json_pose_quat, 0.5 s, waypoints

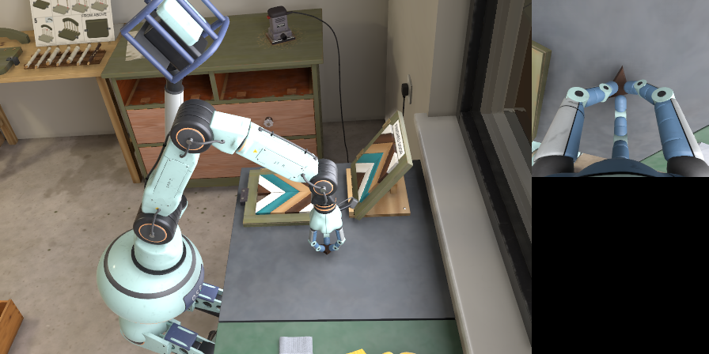R 456 88 28, -1 0 -100, 28 -96 0, 13, tips 0 -13 147, 12 8 146, -14 8 147. Base. Camera 767 -947 1226, -31 69 -65, 94 32 -11
{"arm": {"position": [0.456, 0.088, 0.028], "rotation": [0.000, -0.990, -0.141, 0.003], "gripper": 0.013, "thumb": [0.000, -0.013, 0.147], "index": [0.012, 0.008, 0.146], "middle": [-0.014, 0.008, 0.147]}, "base": [0.000, 0.000, 0.000]}

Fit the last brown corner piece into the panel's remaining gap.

{"arm": {"position": [0.432, 0.103, 0.067], "rotation": [0.003, -0.949, -0.317, 0.002], "gripper": 0.000, "thumb": [0.000, -0.006, 0.143], "index": [0.005, 0.003, 0.142], "middle": [-0.005, 0.003, 0.142]}}
